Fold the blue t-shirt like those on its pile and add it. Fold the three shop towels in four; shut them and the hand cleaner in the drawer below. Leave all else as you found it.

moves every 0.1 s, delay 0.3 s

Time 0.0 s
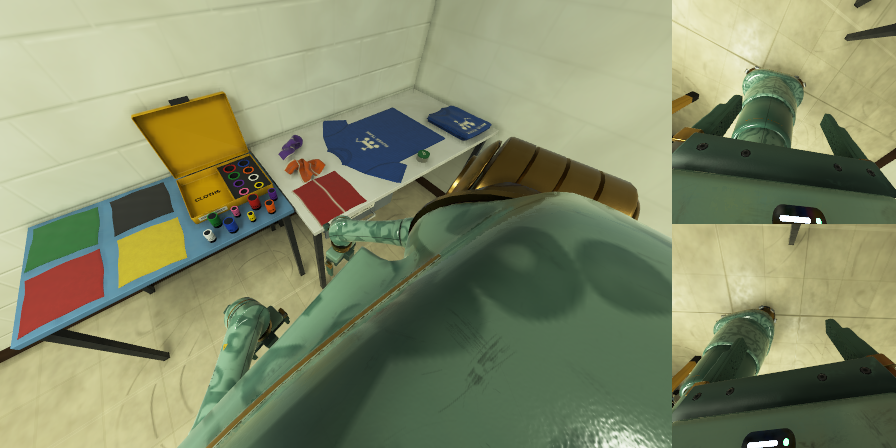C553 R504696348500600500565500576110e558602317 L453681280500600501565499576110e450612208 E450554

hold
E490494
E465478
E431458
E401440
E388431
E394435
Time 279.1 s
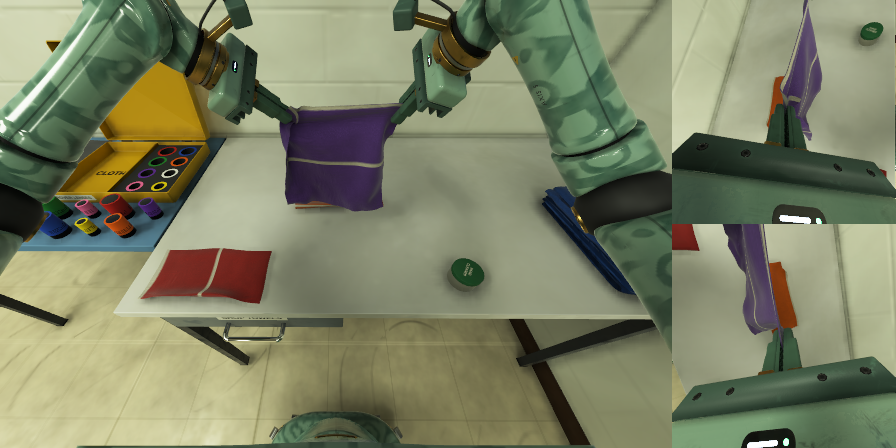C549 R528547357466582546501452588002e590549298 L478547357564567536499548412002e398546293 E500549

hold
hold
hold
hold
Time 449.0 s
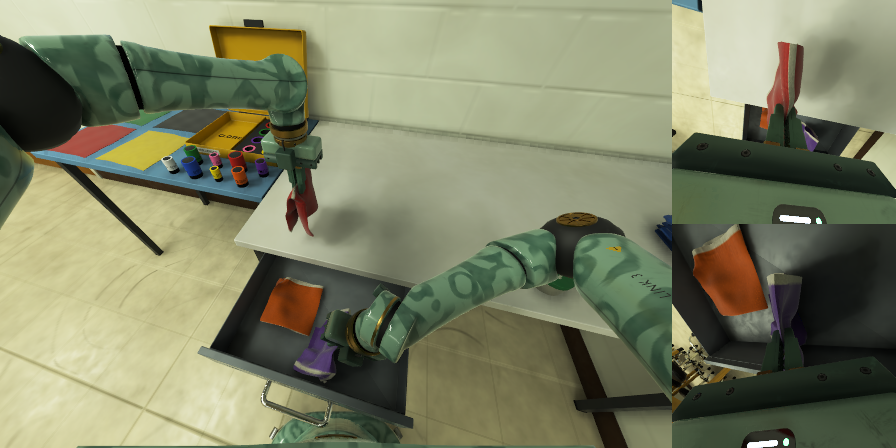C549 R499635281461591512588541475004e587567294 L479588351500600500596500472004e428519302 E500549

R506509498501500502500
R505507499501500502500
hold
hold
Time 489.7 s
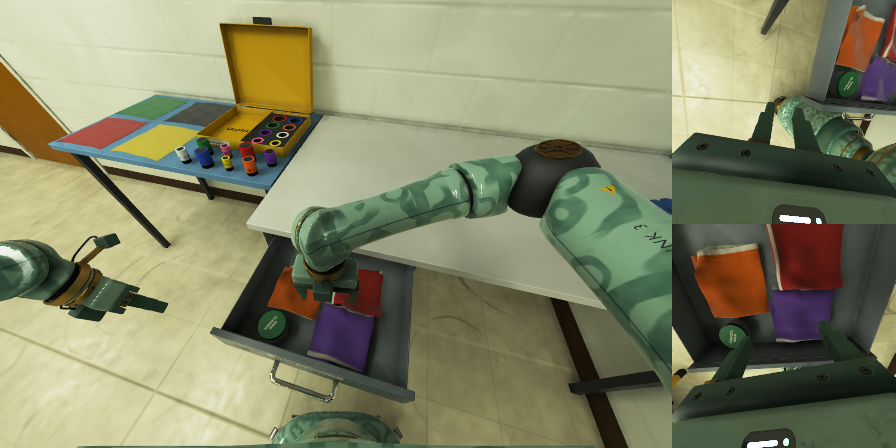C548 R495618299500600500599500488091e565544305 L406621295534593512590471467026e361542227 E500549

R541491499500501500500 L509510489503500501500
R545490499500501500500 L510511488
R546490499 L510511488502499501500
R546490499499502499500e546495483 L509512488503499500500
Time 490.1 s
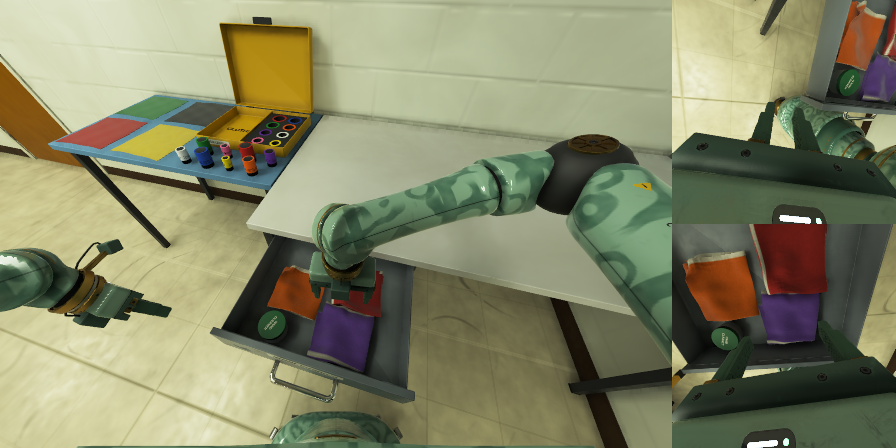C549 R507615299500600500599501487091e577541303 L408624293534593514590472467026e361542225 E500549

R546490500 L509512488
R546490499 L509511488502500500500
R547490499500501500500 L510511489503500501500
R546490499500502500500 L509511489503500501500
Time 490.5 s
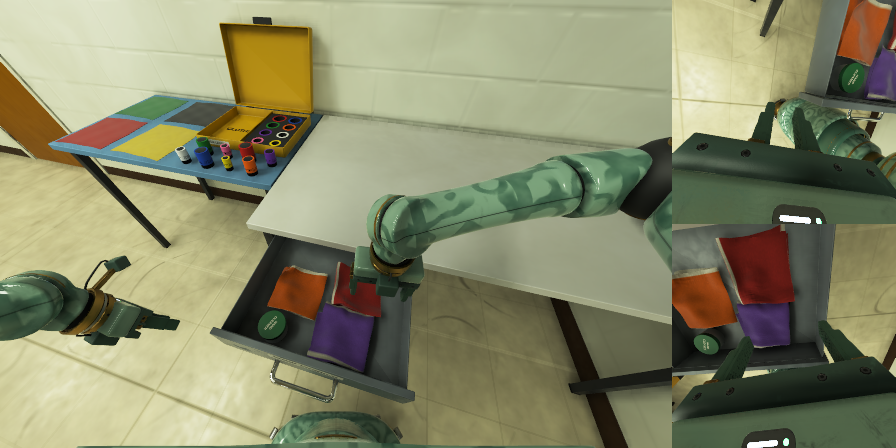C548 R526611299499600500599501485091e596539296 L412629288533593518591474467026e361542224 E500549

R546490499500502499503 L510511488502500501500
R546490497 L511511490502499500500
R545491495499501499504 L512510492
R546491491 L514509494501500500500
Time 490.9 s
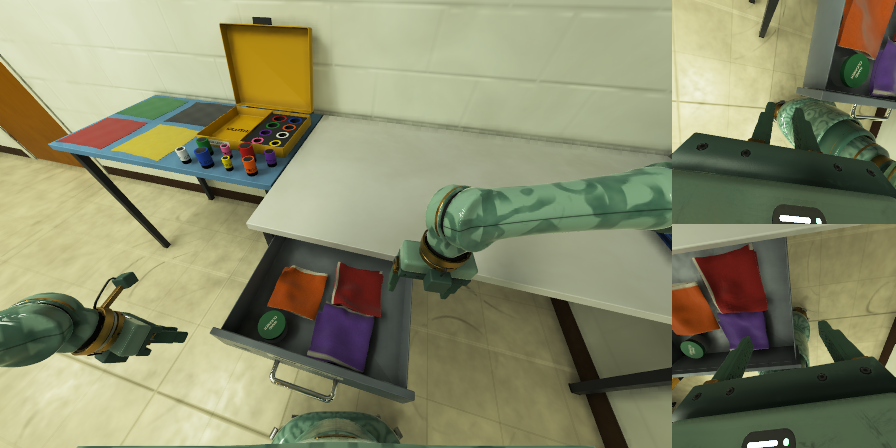C548 R545607298499600500599501483093e614536283 L416634283532592521591476466026e361542224 E500549

R545492489500501500503 L516509496
R545492487500502499500 L517509497
R545492487500502499503 L517509497
R545492487 L516508497
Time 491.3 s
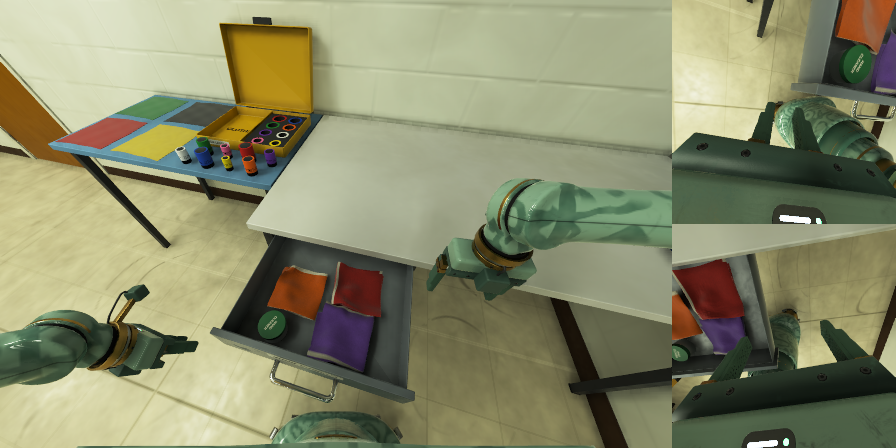C548 R564603295499600500598501482100e629536265 L422638281532592522591476466026e361544229 E500549

R545492487499501499503 L516508497
R545491487 L517508497
R544492488499501500503 L517509497
R545492488500501500500 L516509497
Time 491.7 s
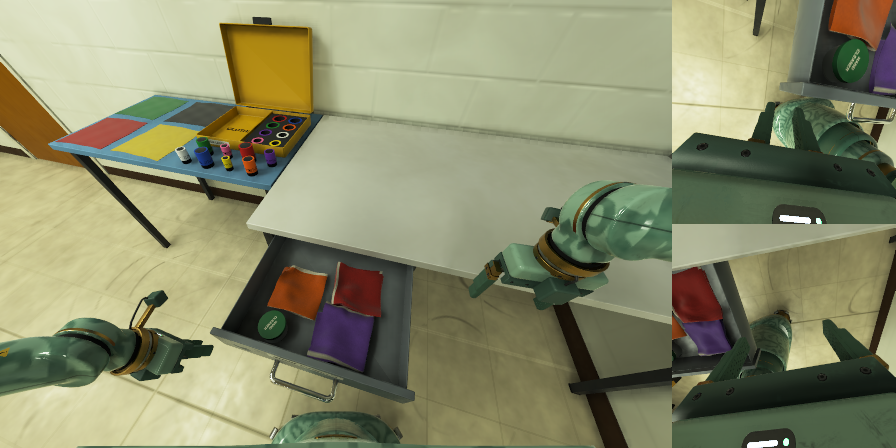C548 R582600290499600501598501480106e637538242 L429642280532592522591476466026e362547237 E500549

R544492488500502499500 L515508497
R536493489 L513506497
R526496492 L510505498
R515498496 L505503499
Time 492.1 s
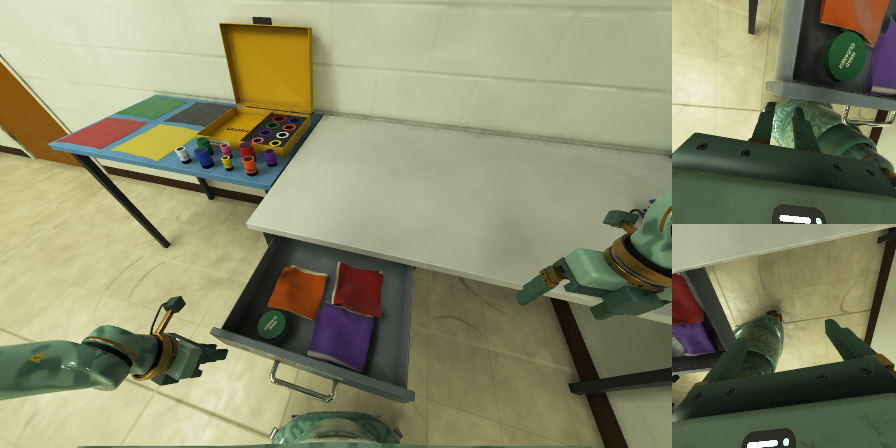C548 R600597285499600501598501478109e638542223 L436645278532592522591476466026e364551245 E500549

hold
hold
L500499500
hold
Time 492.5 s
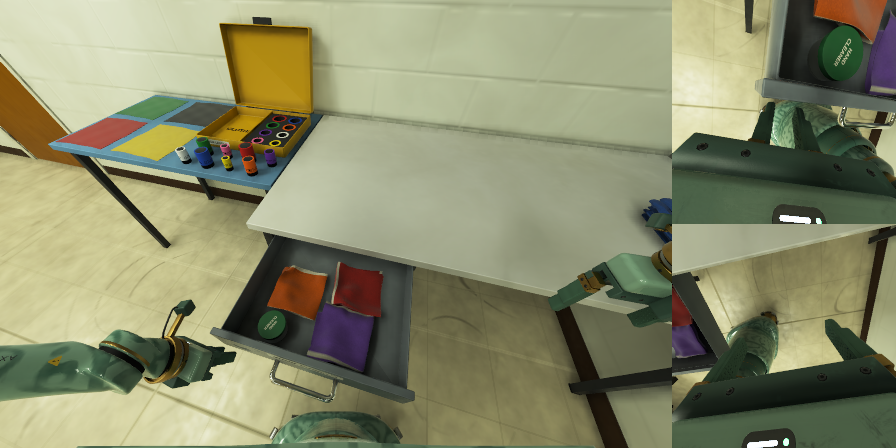C548 R607596283500600500597500477109e638542217 L438647278532592522591476466026e365553247 E500549

hold
L503499509
L507499519501500501500
L510499530506499501500
L512499538512498501500
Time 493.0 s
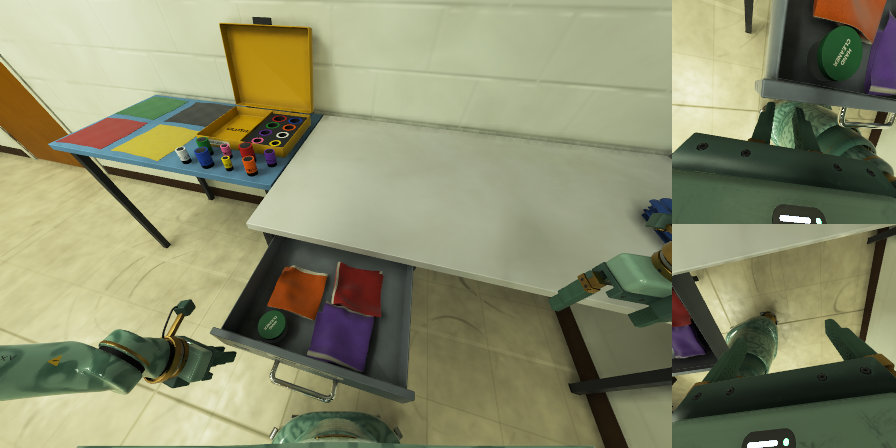C548 R607596283500600500597500477109e638542217 L439647278532592522591476466026e365553248 E500549

L512499540516497500500
L511499540517497500500
L511499538517497500500
L511499538517497500500
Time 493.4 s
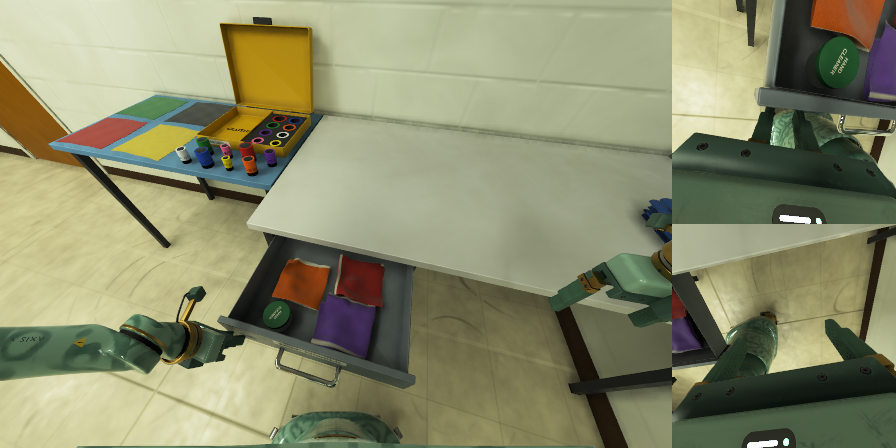C548 R607596283500600500597500477109e638542217 L443647291530589533592481466026e369558255 E500549

L511499538516497501500e513518513
L510499538516497501500e514517514
L510498539516497500500e515519512
L510499538516497500500e516520510
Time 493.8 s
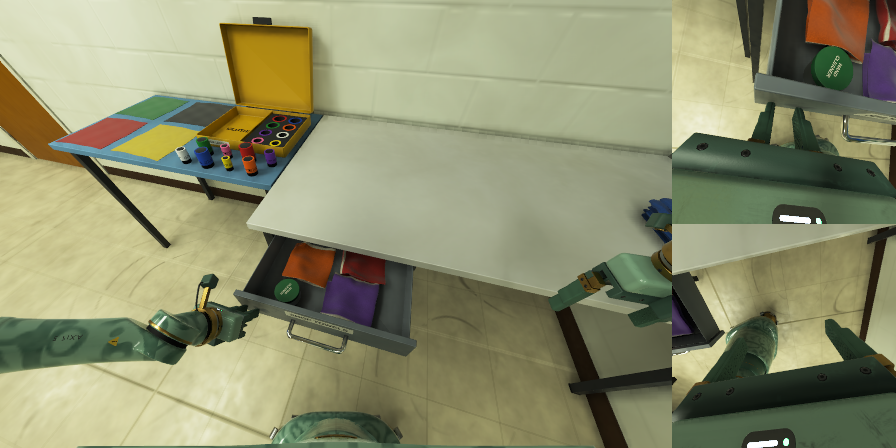C548 R607596283500600500597500477109e638542217 L447647307529579555594489467026e373566260 E500549

Re500503500 L510499538516496501500e518521511
L511499538516497501500e520520512
L512499541511498500500e520514516
L512499543505499500500e521507520
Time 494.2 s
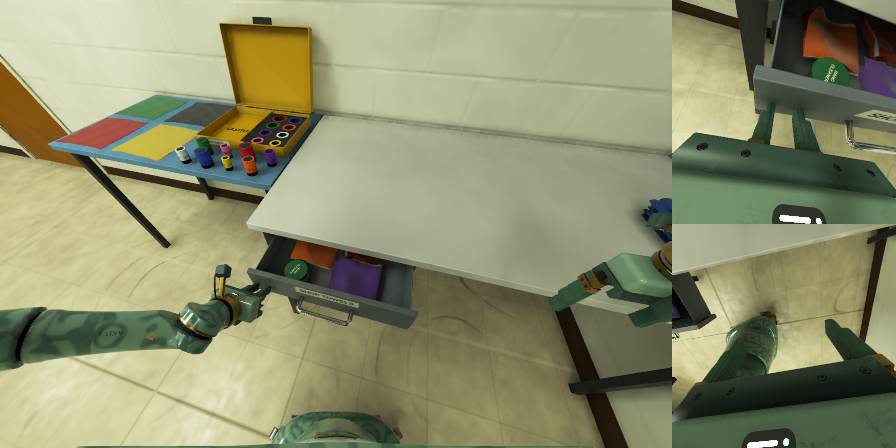C548 R607596283500600500597500477109e638543217 L452647323525564572595496470025e380574265 E500549

L511499537e518502520
L508499528e513500515
L504499514e507500508
Le502500503
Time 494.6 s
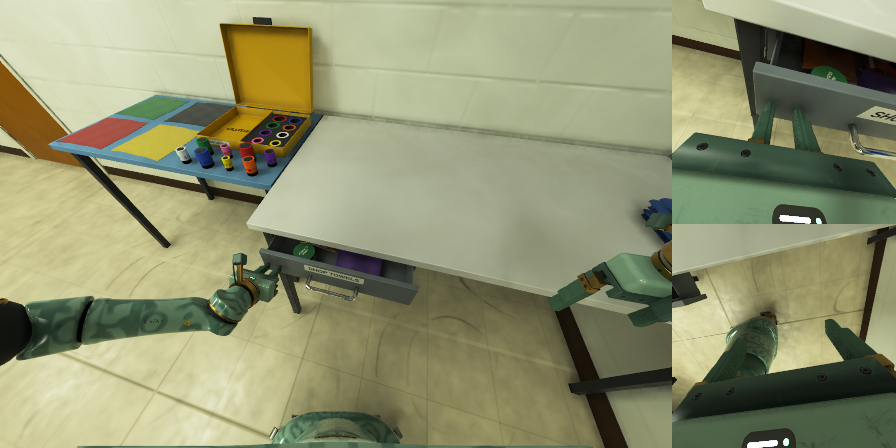C548 R607596283500600500597500477109e638543217 L457647340523554581596501473026e388578272 E500549

L500500500
hold
hold
hold
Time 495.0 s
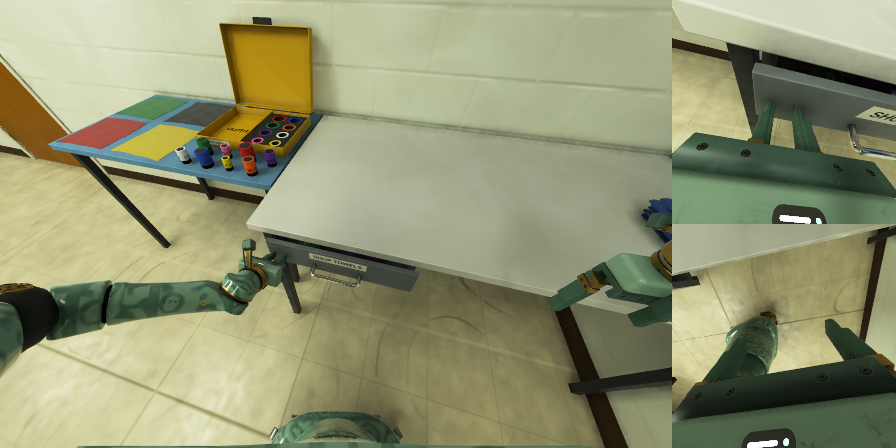C548 R607596283500600500597500477109e638543217 L458646345523555581596501473026e390578274 E500549

hold
L500500501
L500500502
L501500504
L501500505
L501500505
L501500505
L501500505
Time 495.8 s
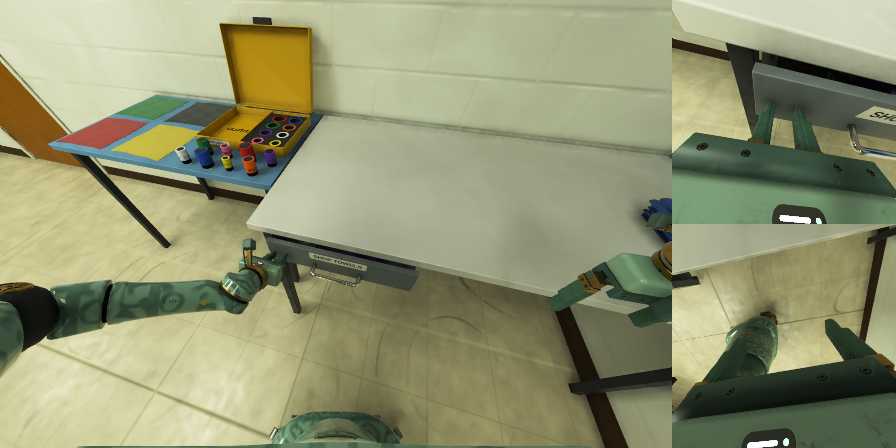C548 R607596283500600500597500477109e638543217 L458646346523555581596501472026e390578275 E500549

L501500506
L501500505
L501500505
L501500505501500499500
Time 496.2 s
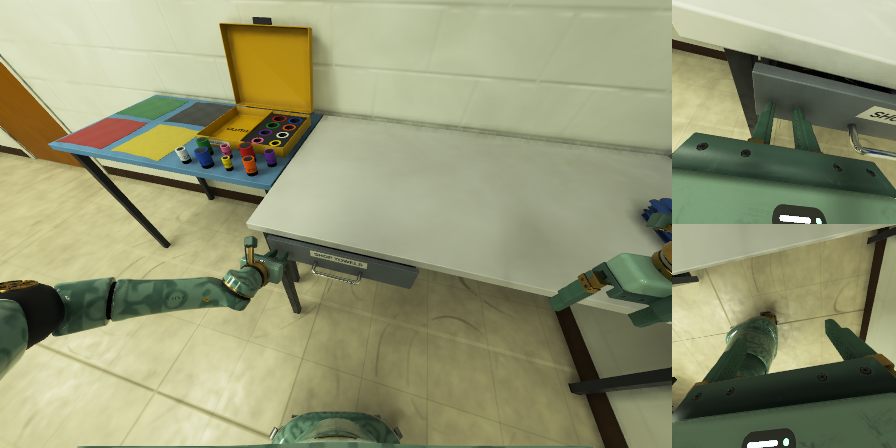C548 R607596283500600500597500477109e638543217 L459646348523555581596501472026e391578276 E500549

L501500505
L501500505
L501500505
L502500505
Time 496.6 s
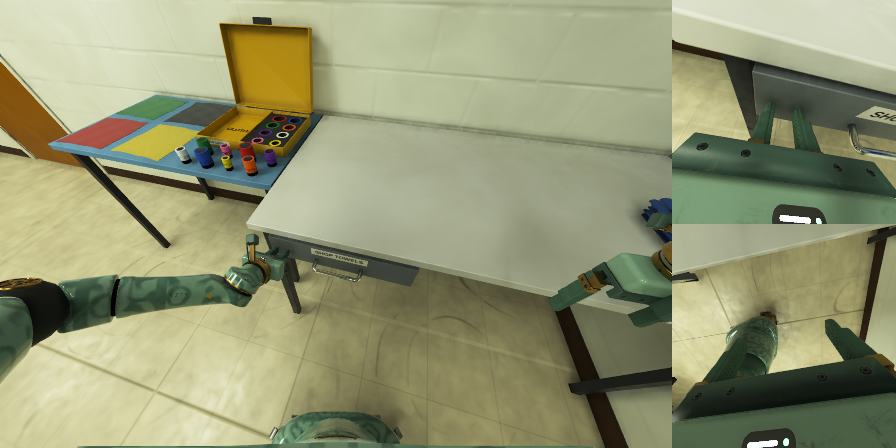C548 R607596283500600500597500477109e638543217 L459646350523554581596500472025e392578276 E500549

L502500505
L502500505
L501500505
L501500505
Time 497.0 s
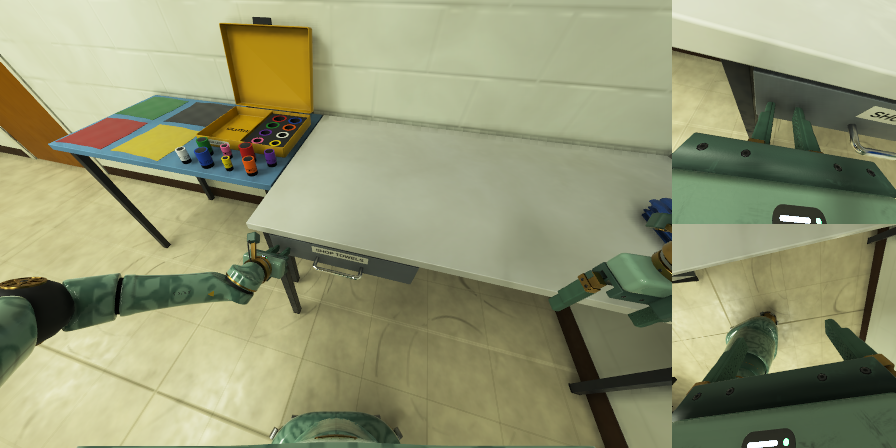C548 R607596283500600500597500477109e638543217 L460647351523554581596500472025e393578277 E500549

L501500505
L501500505
L502500506
L500500500
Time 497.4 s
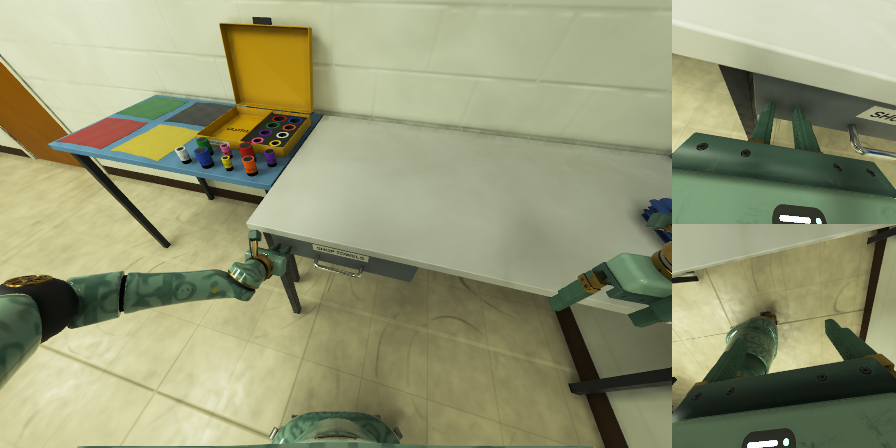C548 R607596283500600500597500477109e638543217 L460647353523554581596500472025e394578278 E500549

hold
hold
hold
hold
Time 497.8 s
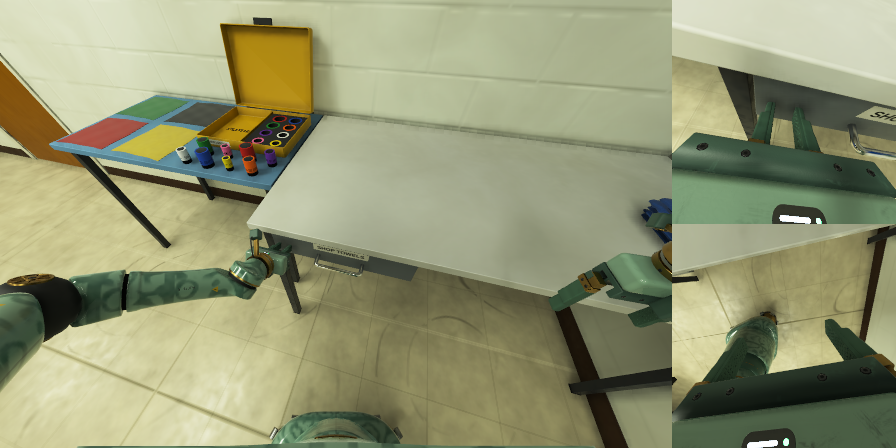C548 R607596283500600500597500477109e638543217 L460647353523554581596500472026e394579278 E500549

hold
L498497493
L496494484
L493492472
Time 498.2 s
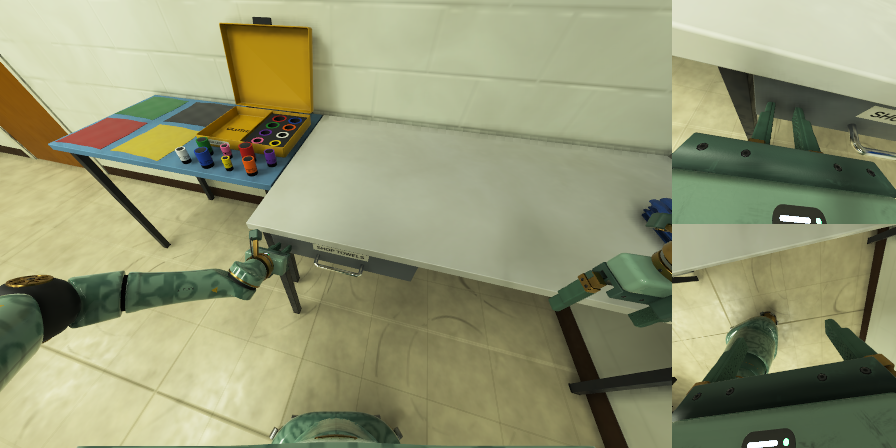C548 R607596283500600500597500477109e638543217 L460647353523554581596500472025e394579278 E500549

L490489466499500500519
L486483467494501500500e475481487
L482478472489501501520e474469491
L481476474487502502500e475465491
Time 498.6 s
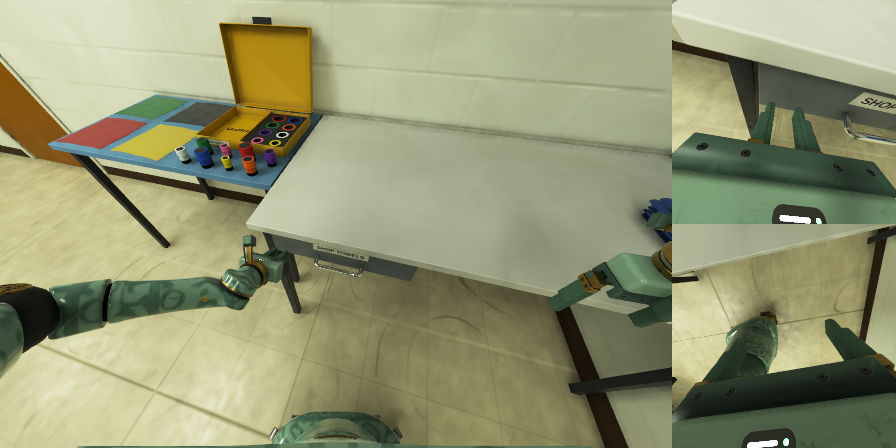C548 R607596283500600500597500477109e638543217 L458643343523554581596500473043e388577272 E500549

L481475474486502502519e476465489
L480475473485502501500e477464487
L480474473485502501519
L481474473486502501500
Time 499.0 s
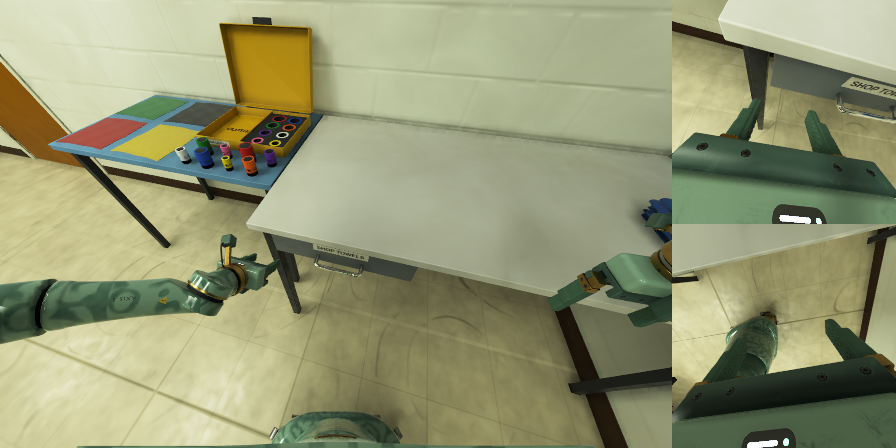C548 R607596283500600500597500477109e638543217 L450634332523567570596497470082e377564268 E500549

L482475473486502502509
L485479478488502501500
L489485484491501501500
L494492491495501500500
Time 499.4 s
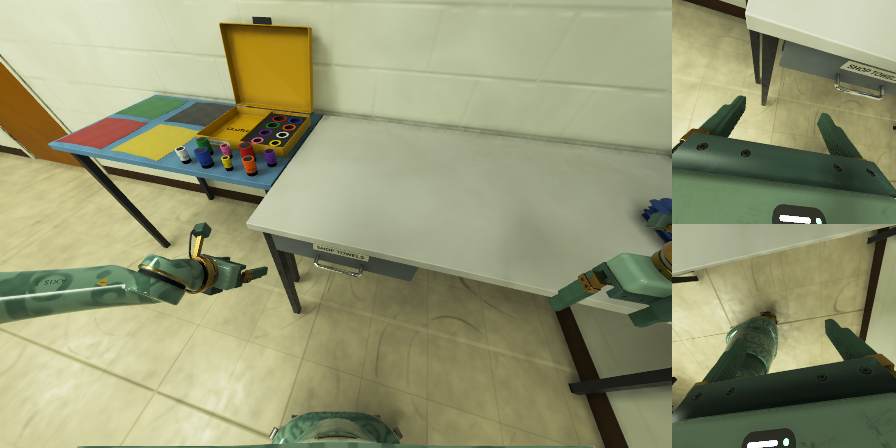C548 R607596283500600500597500477109e638543217 L442623321524580555595494469110e369551260 E500549

hold
L500499499499500500500
hold
hold
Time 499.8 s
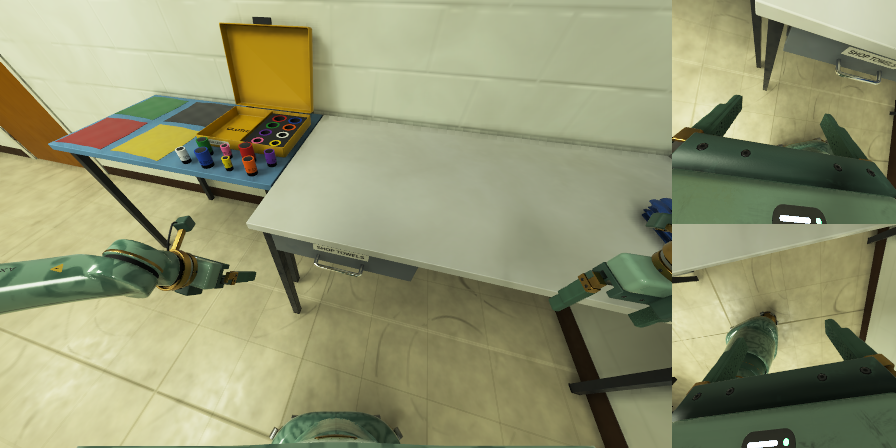C548 R607596283500600500597500477109e638543217 L439619316524585548594491468110e367547256 E500549

L500500500
hold
hold
hold
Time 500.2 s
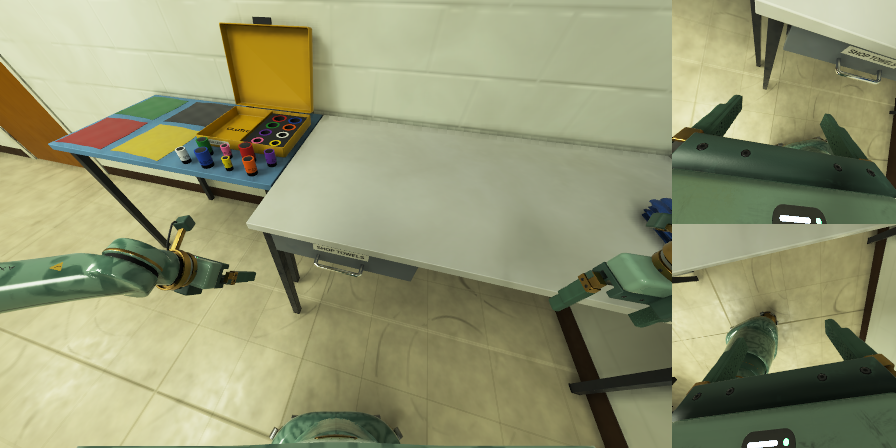C548 R607596283500600500597500477109e638543217 L439619316524585547594491468110e367547256 E500549

hold
hold
hold
hold
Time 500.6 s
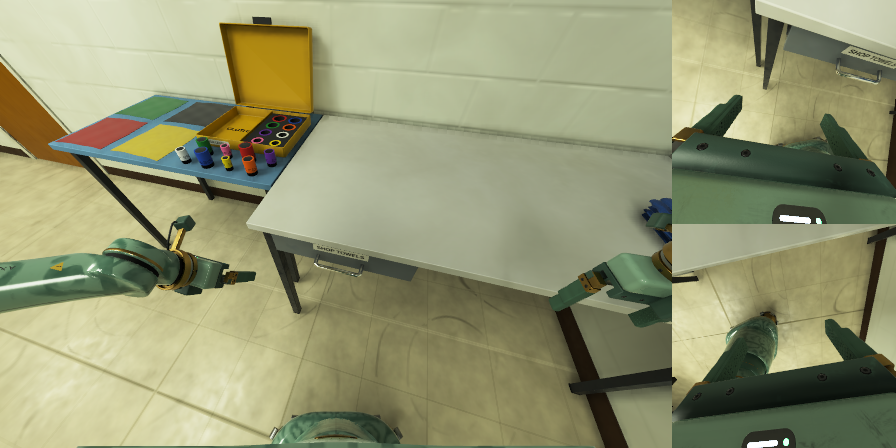C548 R607596283500600500597500477109e638543217 L439619317524585547594491468110e367547256 E500549

hold
hold
hold
hold
